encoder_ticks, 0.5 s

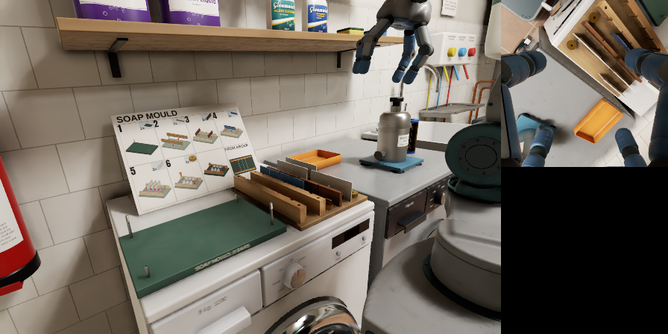R joints 73 -70 -22 87 41 105 -35, 329 -174 333, 23 16 -96, 97 -12 21, 113, tips 0 -64 158, 67 0 158, 0 67 158, -67 0 158. Torso joints 520. Base. Camera 7 466 327, 76 -57 -30, -61 -79 -7
2875,1254,1795,3042,2512,3246,1645,113,0,-64,158,67,0,158,0,67,158,-67,0,158,520,0,0,2048

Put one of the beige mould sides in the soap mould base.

2804,1238,1833,3059,2289,3218,1850,72,0,-42,158,46,0,158,0,46,158,-46,0,158,520,0,0,2048
